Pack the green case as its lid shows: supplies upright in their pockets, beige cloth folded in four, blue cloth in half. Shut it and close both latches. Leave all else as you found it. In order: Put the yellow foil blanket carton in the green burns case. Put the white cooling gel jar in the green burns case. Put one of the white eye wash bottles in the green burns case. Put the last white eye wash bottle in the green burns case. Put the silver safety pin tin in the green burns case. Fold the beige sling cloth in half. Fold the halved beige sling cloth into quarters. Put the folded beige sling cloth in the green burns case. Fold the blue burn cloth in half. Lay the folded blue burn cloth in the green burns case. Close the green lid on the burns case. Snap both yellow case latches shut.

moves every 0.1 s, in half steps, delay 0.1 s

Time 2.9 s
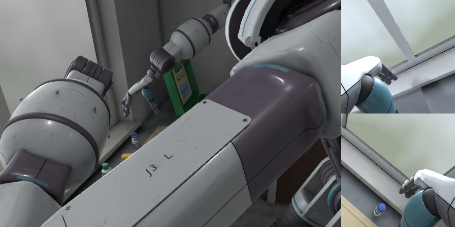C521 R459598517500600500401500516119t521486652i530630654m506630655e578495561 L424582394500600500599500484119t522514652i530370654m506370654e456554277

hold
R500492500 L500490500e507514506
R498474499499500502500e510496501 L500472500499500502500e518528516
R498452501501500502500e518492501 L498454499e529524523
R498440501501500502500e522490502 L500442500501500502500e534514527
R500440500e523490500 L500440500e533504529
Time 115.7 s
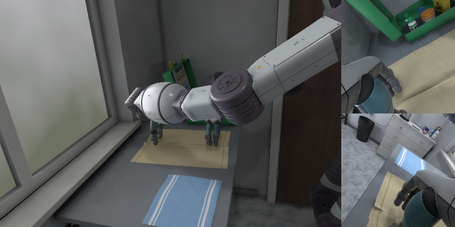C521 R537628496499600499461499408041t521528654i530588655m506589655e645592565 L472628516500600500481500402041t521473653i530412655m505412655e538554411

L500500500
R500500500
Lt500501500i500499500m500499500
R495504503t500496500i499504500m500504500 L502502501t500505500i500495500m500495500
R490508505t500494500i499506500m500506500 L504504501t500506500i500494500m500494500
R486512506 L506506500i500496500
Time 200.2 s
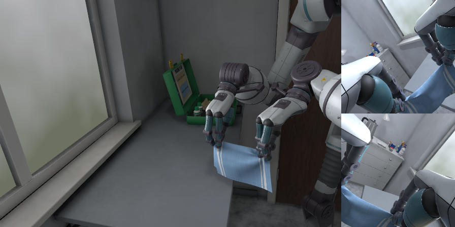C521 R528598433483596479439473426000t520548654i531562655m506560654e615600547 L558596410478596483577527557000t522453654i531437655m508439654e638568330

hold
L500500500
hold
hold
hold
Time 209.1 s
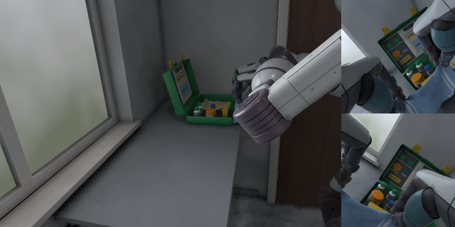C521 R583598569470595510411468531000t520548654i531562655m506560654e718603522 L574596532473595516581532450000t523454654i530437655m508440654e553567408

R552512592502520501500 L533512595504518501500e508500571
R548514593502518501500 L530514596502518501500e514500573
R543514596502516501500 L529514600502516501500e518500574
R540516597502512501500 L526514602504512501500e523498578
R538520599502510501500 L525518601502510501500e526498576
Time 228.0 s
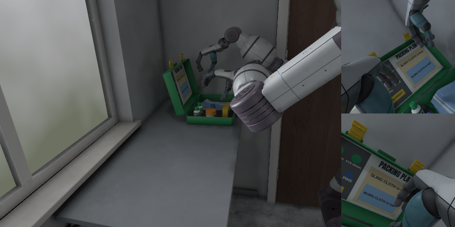C521 R546577623483598509413481546035t521530653i530586654m506586654e664590567 L550594565457582537564557448096t521500653i529384655m506384655e555567420

R446412463490490478500 L532492399508490515500e512524424
R433418472488490478500 L532496405508490515500e516524432
R417438486490492478500 L532506426508490515500e522524448
R401456498492492479500 L531514444509490513500e525524466
R391476508492494479500 L530518461507490512500e526526483
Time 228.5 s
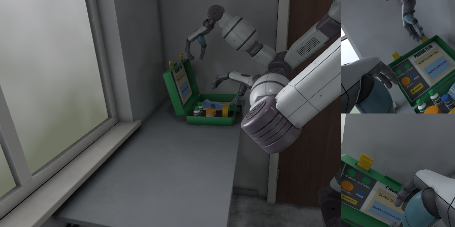C521 R531556615503600499408503539036t521530653i529586654m506587654e637571579 L558592540444573539560568458096t521500653i529384655m506384655e558573401

R392486512491494481500 L529522471505492510500e526526491
R396494513492494483500 L528520477505492510500e524524495
R405500512496494486500 L526518476504494509500
R437518509 L517512484502496507500
R470532504501500498500 L509506492
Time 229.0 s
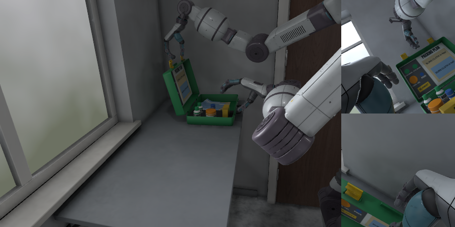C521 R504553618522597491408524532036t521530653i529586654m506587654e608546579 L565596532435565539556576467096t521500653i529384655m506384655e564579397

R493530504
hold
R500502500
hold
hold
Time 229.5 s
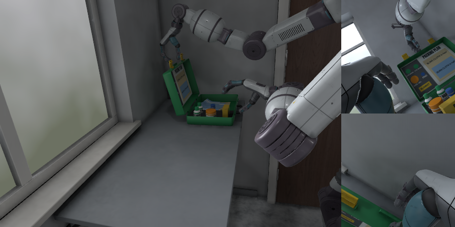C521 R500557618523597491409525532036t521530653i529586654m506587654e606545577 L566597531434564539555577468096t521500653i529384655m506384655e565580397

hold
R499500502 L499500502
R499502504
hold
hold
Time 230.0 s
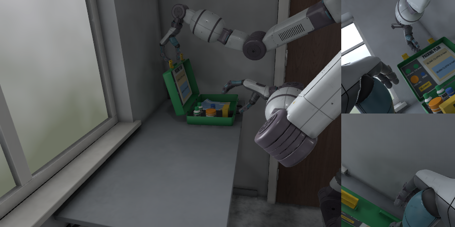C521 R500557618523597492409524532036t521530653i529586654m506587654e606545577 L566597531434564539555577468096t521500653i529384655m506384655e565580397

hold
L494498521500504500500
L488498549501508498500e489490532
L482496574499512498500e482484549
L482496591497516495500e479480556
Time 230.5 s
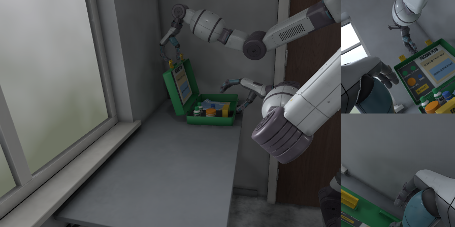C521 R500557618523597492409524532036t521530653i529586654m506587654e606545577 L564596538436564541554576466096t521500653i529384655m506384655e564579400

L477496600497518495500e478476560
R500498500 L476494601497520495500e480472561
L476492601497520495500e480470561
L478494602499520496500e481468563
L480500603499520496500e485470564
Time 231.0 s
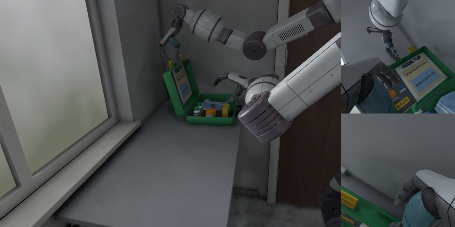C521 R500557618523597492409524532036t521530653i529586654m506587654e606545577 L559595565445568548550573455096t521500653i529384655m506384655e559572417

L480502605497520495500e491470566
L484508604497520495500e497472568
L489514603497520495500e502474571
L493522602497520495500e508476573
L493524602497520497500e525492570
